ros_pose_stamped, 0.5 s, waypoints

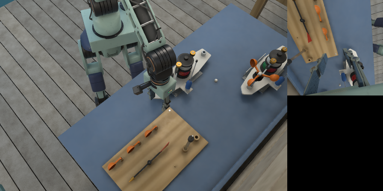R 497 87 191, -2 4 -100, -91 -42 0, 56. Base. Camera 867 -96 1004, -45 15 -88, 31 95 0
pose: {position: {x: 0.4972, y: 0.0873, z: 0.1906}, orientation: {x: -0.841, y: 0.540, z: 0.021, w: 0.011}}
gripper: {position: 0.0564}
base: {forward: 0.0000, left: 0.0000, turn_left: 0.000}

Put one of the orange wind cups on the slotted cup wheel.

pose: {position: {x: 0.5474, y: 0.0623, z: 0.1029}, orientation: {x: -0.841, y: 0.540, z: 0.032, w: 0.019}}
gripper: {position: 0.0565}
base: {forward: 0.0000, left: 0.0001, turn_left: 0.000}
